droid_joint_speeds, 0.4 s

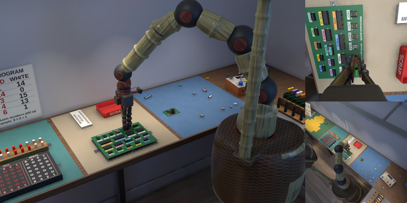R joints -25 25 31 84 0 39 -50, 583 255 49, 0 0 -100, 96 -27 0, 9. Torso joints 248. Base. Camera -520 1213 990, 60 -63 -49, -73 -69 -1

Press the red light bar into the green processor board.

[0.00, 0.04, 0.02, -0.02, 0.00, -0.04, 0.00, 1.00, 0.000, 0.000, 0.000, 0.000]
